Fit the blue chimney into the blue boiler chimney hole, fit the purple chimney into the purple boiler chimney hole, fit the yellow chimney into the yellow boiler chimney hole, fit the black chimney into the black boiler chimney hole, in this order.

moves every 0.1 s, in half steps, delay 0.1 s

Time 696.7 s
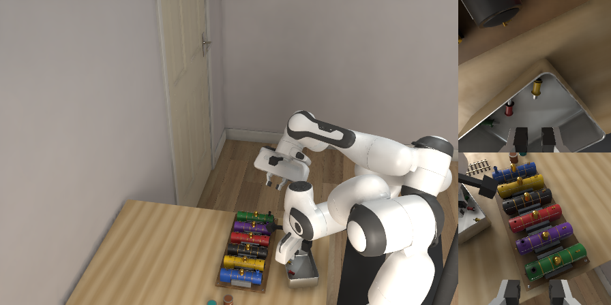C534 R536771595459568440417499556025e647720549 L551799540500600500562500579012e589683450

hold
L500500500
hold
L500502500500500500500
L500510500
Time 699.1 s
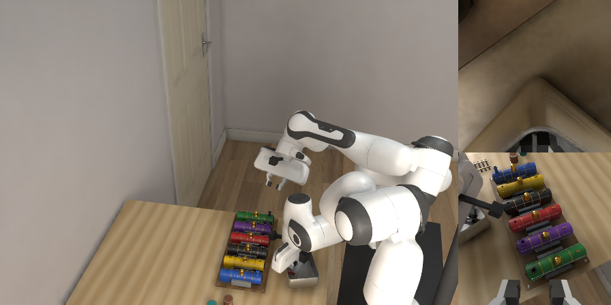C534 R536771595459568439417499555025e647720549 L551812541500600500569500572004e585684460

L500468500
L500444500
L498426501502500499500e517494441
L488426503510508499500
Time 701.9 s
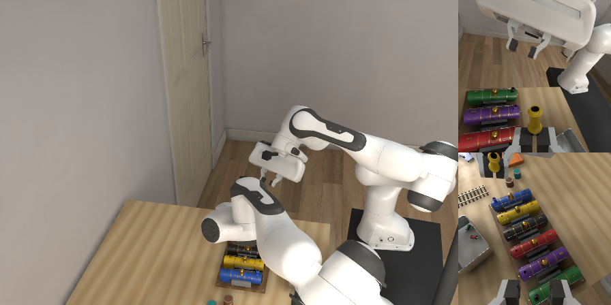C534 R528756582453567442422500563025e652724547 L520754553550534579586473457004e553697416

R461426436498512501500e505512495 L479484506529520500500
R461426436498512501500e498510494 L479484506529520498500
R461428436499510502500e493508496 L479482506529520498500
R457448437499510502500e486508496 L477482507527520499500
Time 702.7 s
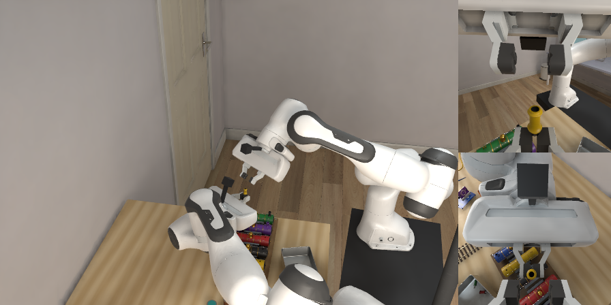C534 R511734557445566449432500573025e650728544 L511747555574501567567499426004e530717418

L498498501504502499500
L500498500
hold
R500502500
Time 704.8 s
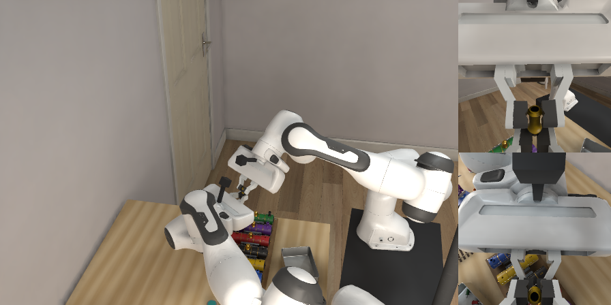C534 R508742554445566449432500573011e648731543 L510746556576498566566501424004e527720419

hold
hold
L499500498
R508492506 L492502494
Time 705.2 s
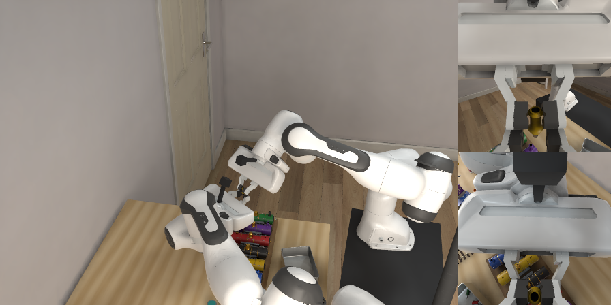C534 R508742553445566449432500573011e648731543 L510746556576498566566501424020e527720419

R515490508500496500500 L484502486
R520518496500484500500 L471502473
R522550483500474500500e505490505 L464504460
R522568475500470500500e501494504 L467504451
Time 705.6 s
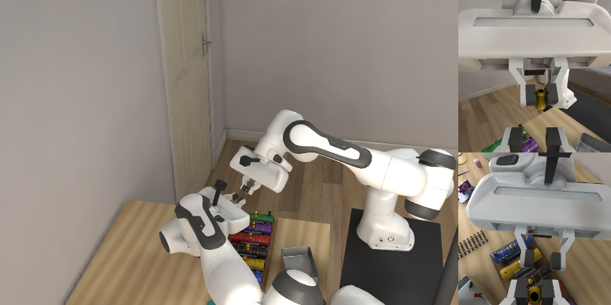C534 R512746553451565443424500565011e650729544 L504747550575498566566501425020e527722416

R521572471499468498500e495492504 L477502448
R521572471499466498500e488490503 L484500459
R520574474500466500500e484492502 L491500476
R521572473500468500500e482494503 L499500490498502501500
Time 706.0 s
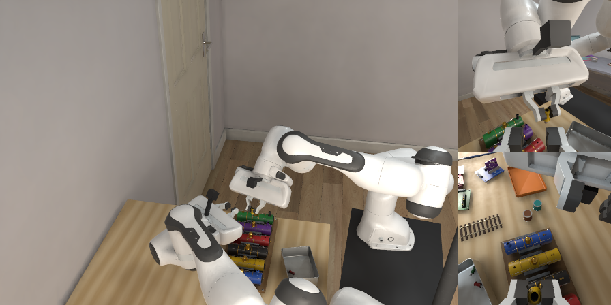C534 R516760547465565433411500546011e649728544 L501747541575498566566501425020e529722412

R521574473499470498500e479498500
R520578476499472498500e479504498 L500500500
R516580477500478500500e480508495
R515578479500486500500e488514493
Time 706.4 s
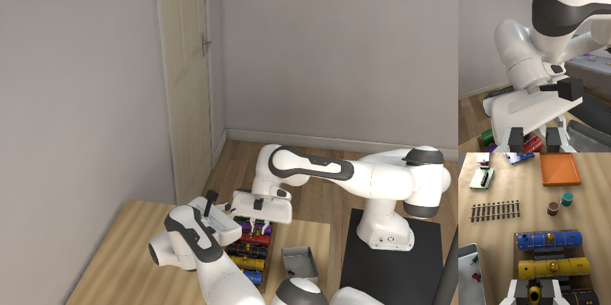C534 R521780540483565426403500523011e643728544 L500747540576499565565500424020e530721411

R512570484e493518491
R508552491502498499500e498516492
R505532496e499510496
R502516499
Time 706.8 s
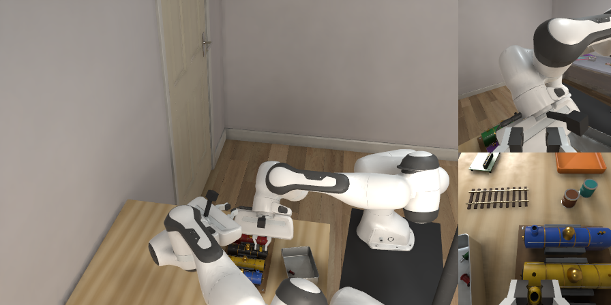C534 R523791538485566426402500519011e643731543 L500747541576499565565500424020e530721412

hold
hold
hold
R497506488499500498500
R494510479
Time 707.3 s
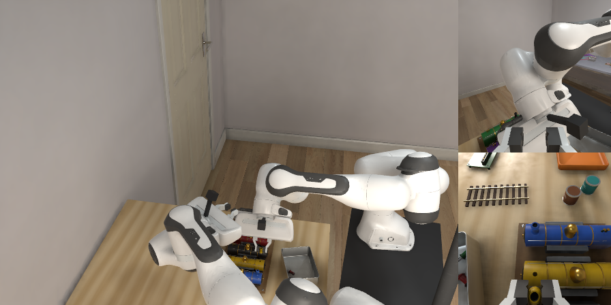C534 R523792538485566426402500519011e643731543 L501747541576499565565500424020e530721411

R495510481498500499500
R498508486 L500500500
R498508494
R499508498
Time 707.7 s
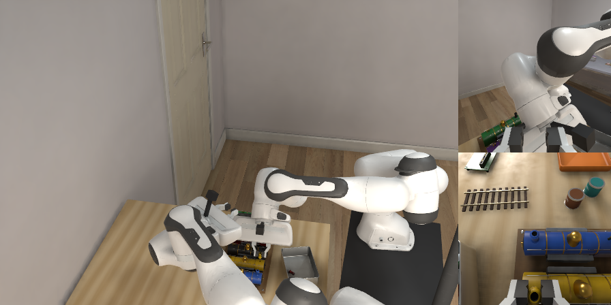C534 R522795534486565425402501519011e641731542 L500747541576499565565500424020e530721412

R500510500
R500510500e499510496
R500510500
R500510500
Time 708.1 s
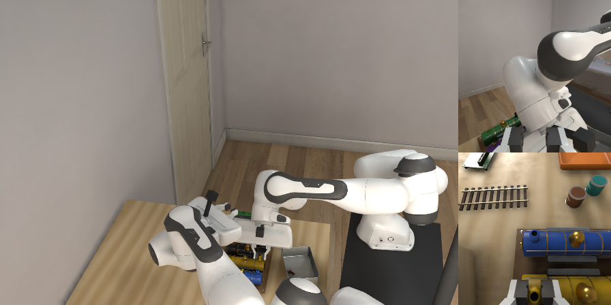C534 R522797534486565425402501519011e641733542 L500747541576499565565500424020e530721411

R500512500
R500510500
R500506500
hold
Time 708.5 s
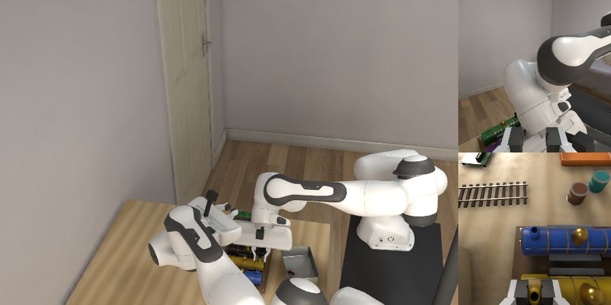C534 R522799533486565425402501519011e641733542 L500747541576499565565500424020e530721411

hold
R500504500502500499515
R500502500
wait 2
R500500500
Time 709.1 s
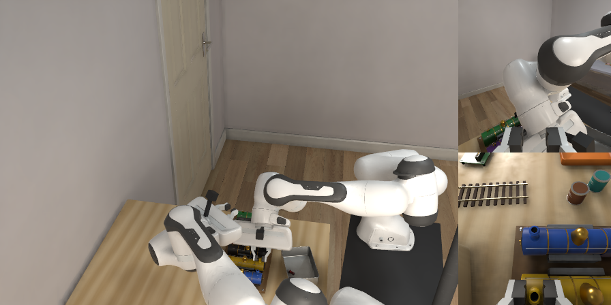C534 R522799533486565426402501519024e641733542 L500747541576499565565500424020e530721411

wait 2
R500498500
R500486500
R501474504
R505462519e505488505
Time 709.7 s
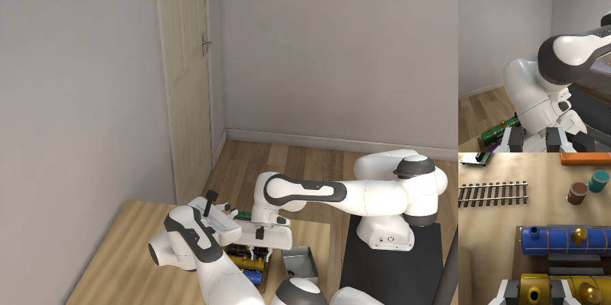C534 R522797534486565426402501519026e641732542 L500747541576499565565500424020e530721412

R509458539e506486507
R513474567e496484507
R516492587e485486506
R520500598502500499500e479488506
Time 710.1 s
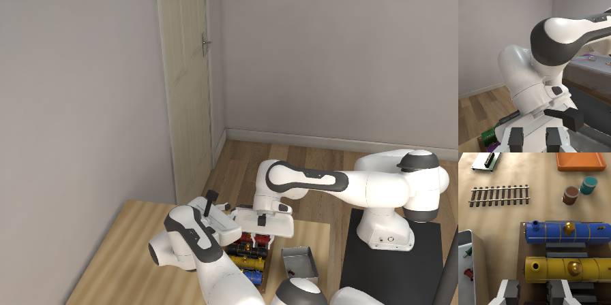C534 R524790545486565426402501520026e641729544 L500747541576499565565500424020e530721411

R522502598e473488508
R520502598e467488509
R520500598502500499500e462488511
R520500598e456490513
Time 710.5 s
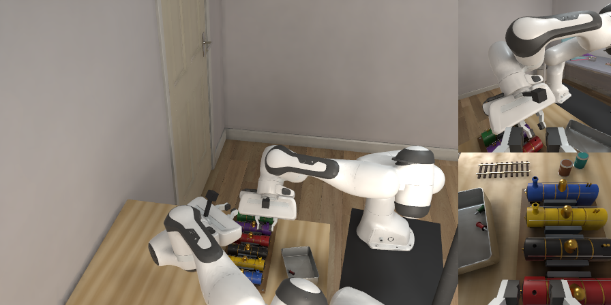C534 R529790567485566426402500520026e635726545 L500747541576499565565500424020e530721411

R520502598e450490514
R519506590e449490517
R517508581502498499500e451492516
R510510557e460496513
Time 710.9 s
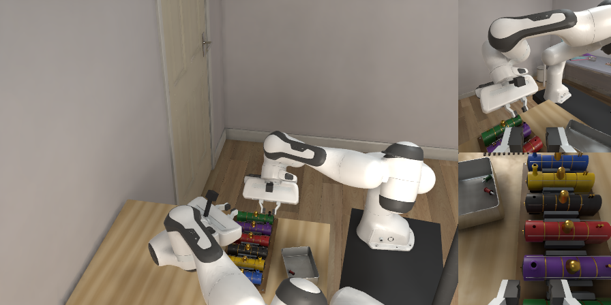C534 R533791587485566427402500520026e624724549 L501747541576499565565500424020e530721411

R506508536e474498510
R505504517
hold
hold
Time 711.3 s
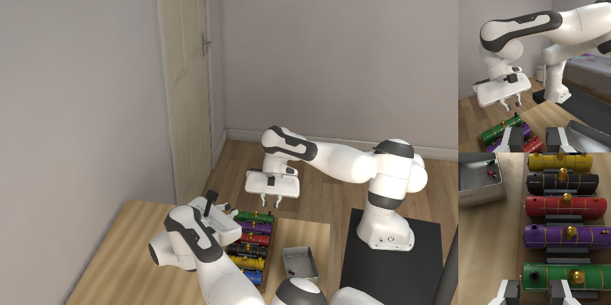C534 R534792594486567427402500519026e621724550 L500747541576499565565500424020e530721412

hold
R498506494
R497514488
R496520485
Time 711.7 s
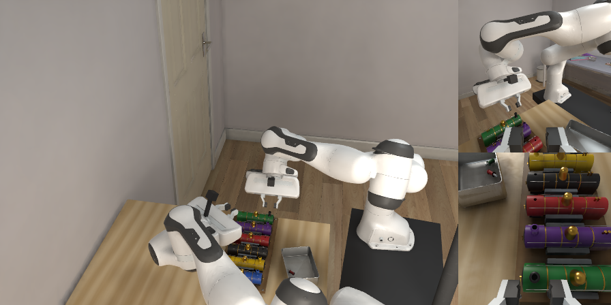C534 R534793593486567427402500519026e621724550 L500747541576499565565500424020e530721411

R498524484
R499524488
R498518494500502500474e500510494
R499510498
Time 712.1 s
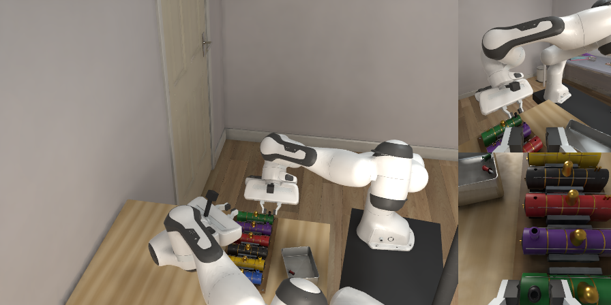C534 R533798590486567427402500519026e621725549 L500747541576499565565500424020e530721411

hold
R500502500
hold
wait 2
R500500500499500496500
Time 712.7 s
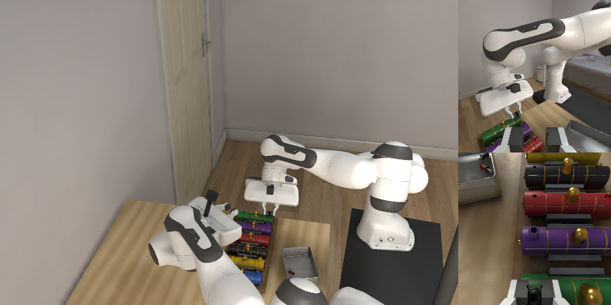C534 R533799590485567427402500520010e621726549 L500747541576499565565500424020e530721411

R500500500498500492500
R498492501
R500484500
R500472500
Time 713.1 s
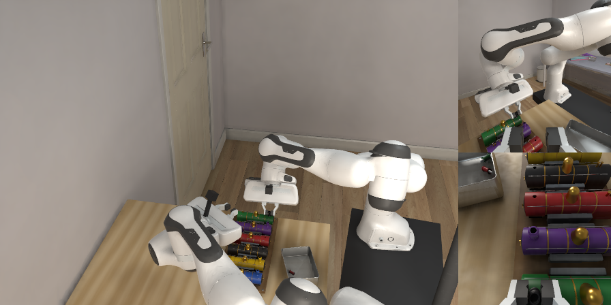C534 R533798590488567426402504520010e620725550 L500747541576499565565500424020e530721411

R499462496e512496499
R495458476e525500493
R490460451501498502500e538500489
R485476427e549506484
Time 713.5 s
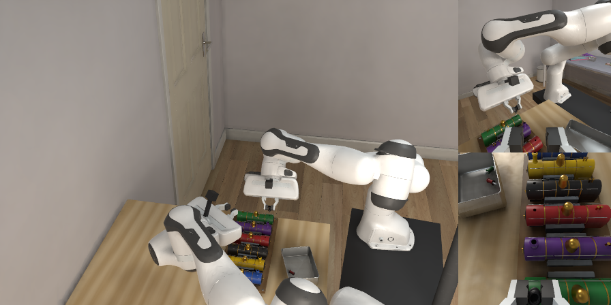C534 R533789586487567427402503520010e626724548 L500747541576499565565500424020e530722411

R483492411501500504500e553512483
R481502404e551516483
R481506405499500504500e544518485
R482514416e534518488
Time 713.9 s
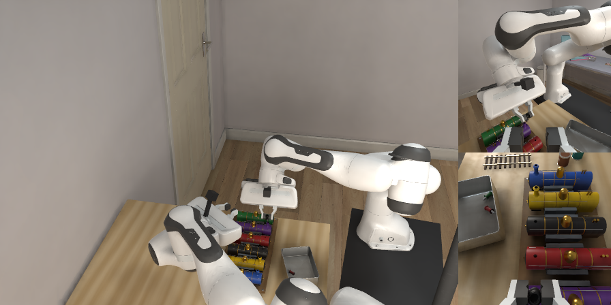C534 R529787567487567427402502519010e637727545 L500747541576499565565500424020e529722412

R486522429e524516491
R490524451
R496518470
R496510487501502502500
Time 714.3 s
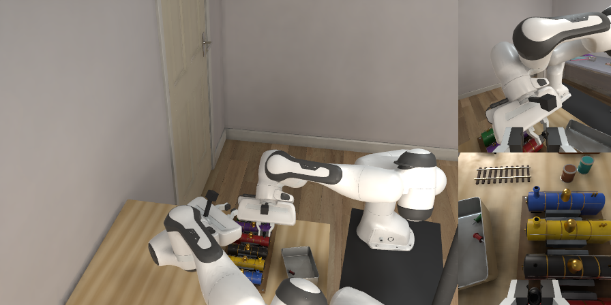C534 R526792553486567427402501519010e640729543 L500747541576499565565500424020e530721411

hold
hold
R501500502
R499500498
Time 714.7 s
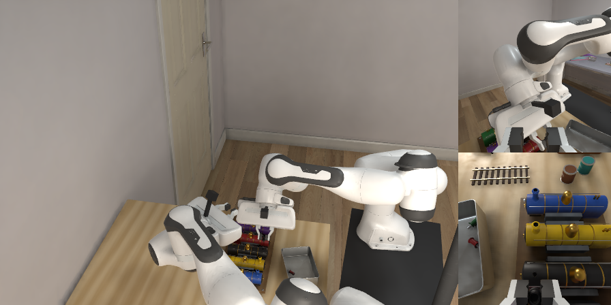C534 R526792552485567427402500520010e641730543 L500747541576499565565500424020e530721411

R497506488
R496512478
R496510480
R498508486e501510496
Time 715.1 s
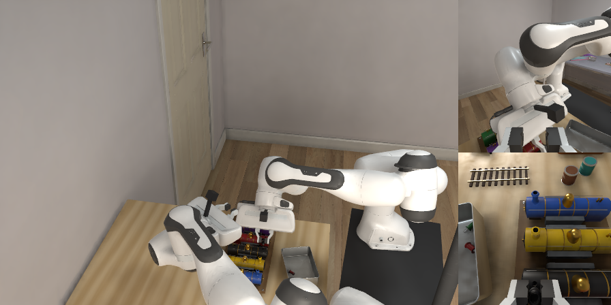C534 R525794549486567427402500520010e641730543 L500747541576499565565500424020e530721412

R498508494
R499510498
R499510502
R500510500
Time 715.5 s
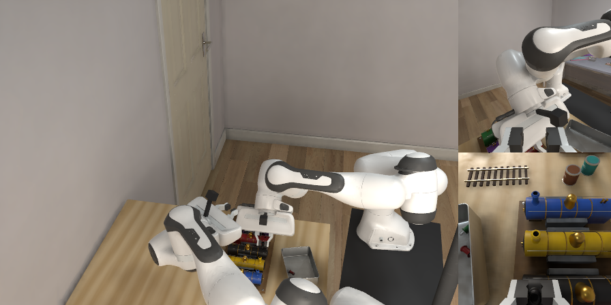C534 R525796548485567427402500520010e640731542 L500747541576499565565500424020e530721411

R500510500
R500510500
R500512500
R500510500
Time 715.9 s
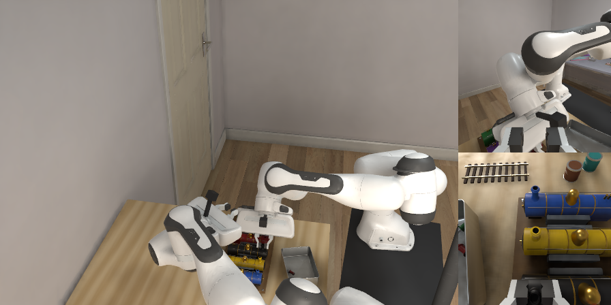C534 R525799547485567427402500520010e640732542 L500747541576499565565500424020e530721411

R500506500
hold
hold
R500504500502500499516
R500502500
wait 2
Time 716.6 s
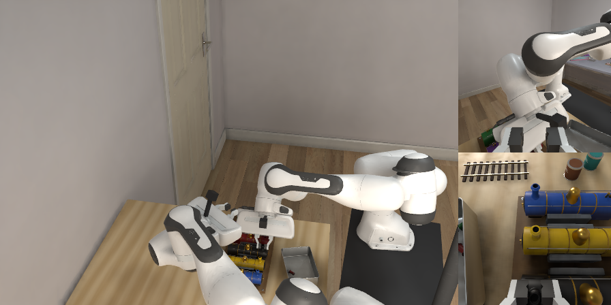C534 R525799547485567427402500520011e640732542 L500747541576499565565500424020e530721411

hold
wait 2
R500498500
R500488500e502502499
R500474500e504498501
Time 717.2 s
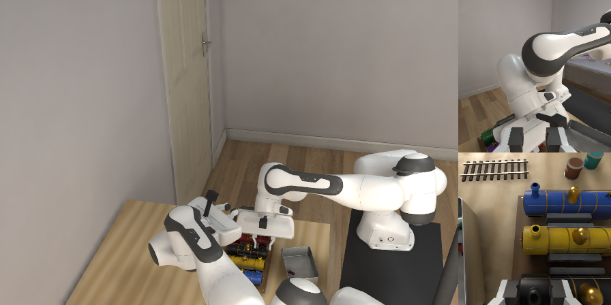C534 R525798547485567428402500520026e640732542 L500747541576499565565500424020e530721411

R501454504e510488506
R503436510e510482507
R505424519e509478510
R506420529e503476512
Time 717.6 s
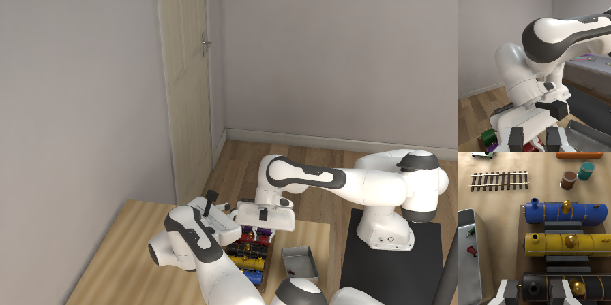C534 R525787549485567428402500520026e643729544 L500747541576499565565500424020e530721411

R506424536e499476513
R505432532e497478511
R504452522e496484509
R502470514e495490505
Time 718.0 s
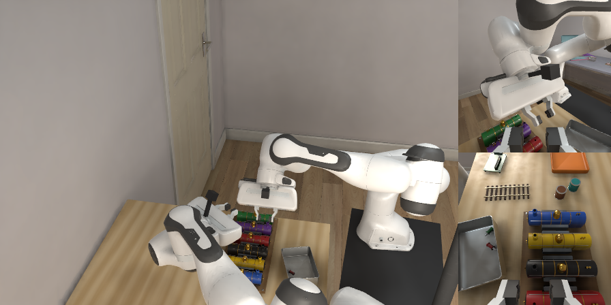C534 R527771556485567428402499520026e643724546 L500747541576499565565500424020e530721411

R502486506
hold
hold
hold
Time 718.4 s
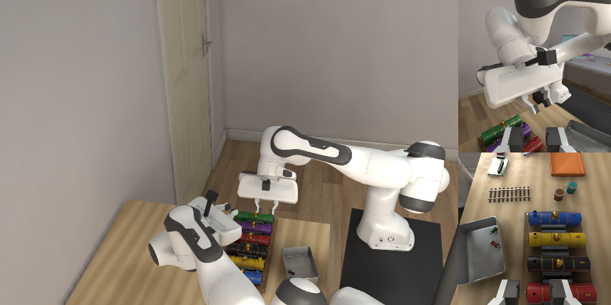C534 R527768557485567428402500520026e643724546 L500747541576499565565500424020e530721412

hold
hold
hold
hold
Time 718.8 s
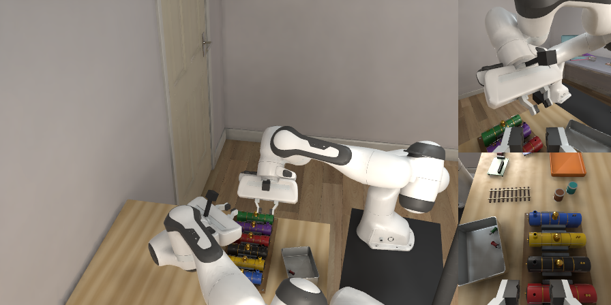C534 R527768557485567428402500520026e643724546 L500747541576499565565500424020e530721412

hold
hold
hold
hold
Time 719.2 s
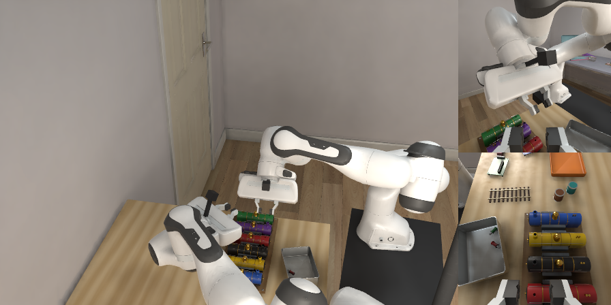C534 R527768557485567428402500520026e643724546 L500747541576499565565500424020e530721412

done
